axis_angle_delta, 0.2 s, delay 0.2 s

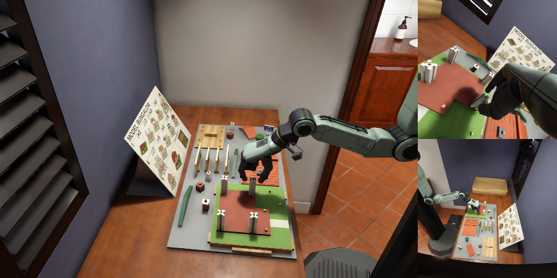R 527 147 117, 3 1 -100, 99 17 3, 20, tips 20 29 149, 20 83 150, 8 53 86, -13 48 79. Base. Camera 419 915 809, 27 -78 -57, -95 -32 -1

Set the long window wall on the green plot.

position: 3.9 -1.8 3.3; rotation: 0.09 0.72 -0.69 0.8; gripper: 1.1; thumb: 0.0 0.5 0.0; index: 0.1 -0.6 0.0; middle: 0.0 -0.1 0.4; ring: 0.0 0.0 0.0
base: 0.0 0.0 0.0
